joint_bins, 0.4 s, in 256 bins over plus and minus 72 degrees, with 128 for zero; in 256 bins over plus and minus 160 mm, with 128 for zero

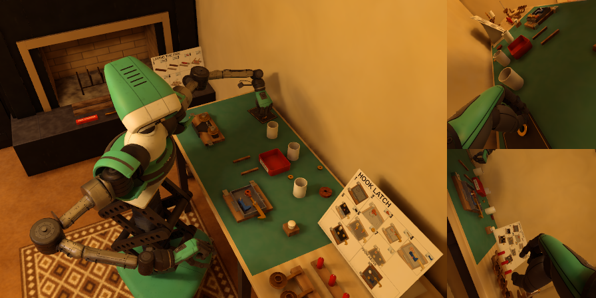R joints 103 113 -107 126 164 -26 -122, 444 -318 183, 74 20 -65, 25 81 53, 20, tips 15 22 124, 15 71 125, 6 43 74, -10 40 66, -21 40 59. L joints 115 97 -121 56 131 -77 -94, 320 672 45, -4 4 -100, -71 70 6, 0, tips 16 -41 124, 24 -52 126, 6 -50 125, -10 -40 65, -21 -39 59. Torso joints 229. Base. Camera 798 -1000 1389, -29 68 -68, 93 36 -3

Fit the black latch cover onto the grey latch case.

128 128 128 128 128 128 128 55 128 128 128 128 128 128 128 128 128 128 128 128 128 128 128 128 127 127 124 132 130 130 103 128 145 128 128 111 128 128 111 128 128 128 128 128 128 128 128 128 128 128
